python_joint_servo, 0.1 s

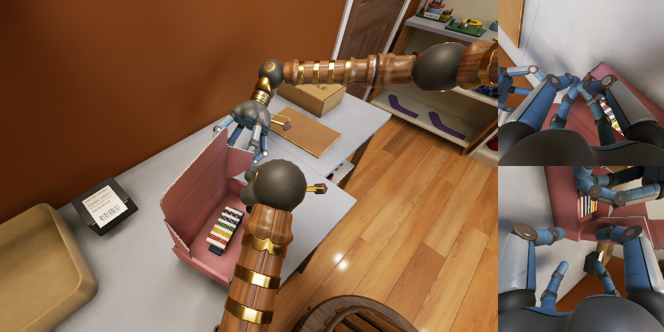R joints 39 59 -86 65 119 -74 -46, 722 -67 115, -21 82 -53, 59 54 60, 88, tips 0 -54 179, 50 0 178, 0 54 179, -53 0 179. L joints 47 35 -94 119 28 -81 62, 587 -50 91, 36 -36 -86, -93 -6 -37, 0, tips 0 3 170, 14 -1 178, 3 -14 178, -14 -1 178. Torso joints 406. Base. Camera 379 229 623, 44 -46 -77, -73 -68 -1
right.servo_j([0.683, 1.025, -1.497, 1.137, 2.072, -1.295, -0.809])
right.gripper.move(0.088)
right.move_thumb(0.000, -0.054, 0.179)
right.move_index(0.050, 0.000, 0.178)
right.move_middle(0.000, 0.054, 0.179)
right.move_ring(-0.053, 0.000, 0.179)
left.servo_j([0.815, 0.618, -1.644, 2.075, 0.494, -1.420, 1.086])
left.gripper.move(0.000)
left.move_thumb(0.000, 0.003, 0.170)
left.move_index(0.014, -0.001, 0.178)
left.move_middle(0.003, -0.014, 0.178)
left.move_ring(-0.014, -0.001, 0.178)
torso.move(0.406)
base.move(0.000, 0.000, 0.000)

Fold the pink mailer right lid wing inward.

right.servo_j([0.701, 1.028, -1.498, 1.215, 2.059, -1.276, -0.750])
right.move_index(0.057, -0.001, 0.179)
left.servo_j([0.803, 0.615, -1.642, 2.043, 0.501, -1.409, 1.079])
left.move_thumb(0.000, 0.010, 0.177)
left.move_index(0.008, 0.000, 0.175)
left.move_middle(0.000, -0.007, 0.175)
left.move_ring(-0.008, 0.000, 0.175)
torso.move(0.405)
